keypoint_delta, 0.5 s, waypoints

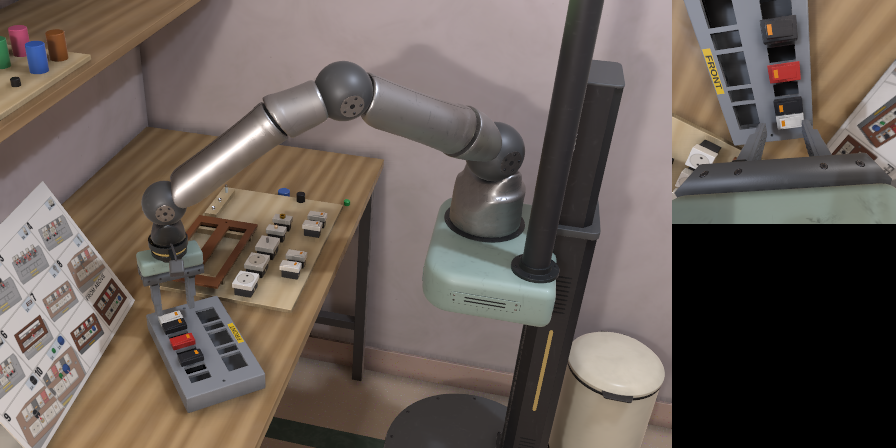R -281 925 1178, -1 100 1, -91 0 -42, 50. Base. Camera 996, 1 53 85, 100 -2 0

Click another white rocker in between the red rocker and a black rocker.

R643485628514501466491501529
